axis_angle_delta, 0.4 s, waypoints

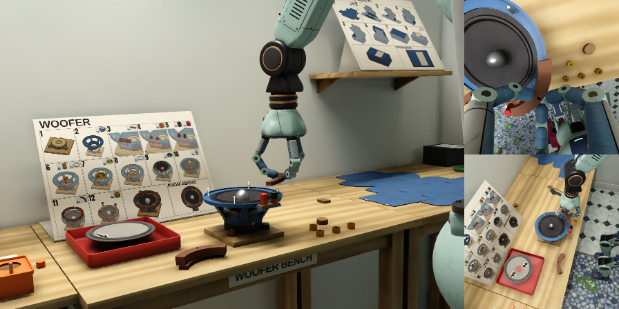R 402 84 130, 1 0 -100, -75 -67 0, 17, tips 0 -20 133, 12 8 131, -13 7 131. Base. Camera -349 746 321, 81 -57 -14, -58 -82 -3

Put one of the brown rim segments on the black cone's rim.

position: 1.1 0.6 -1.6; rotation: 0.66 -0.72 0.19 7.8; gripper: 0.2; thumb: 0.0 0.4 -0.3; index: 0.0 -0.3 0.0; middle: 0.0 -0.3 0.0
base: 0.0 0.0 0.0
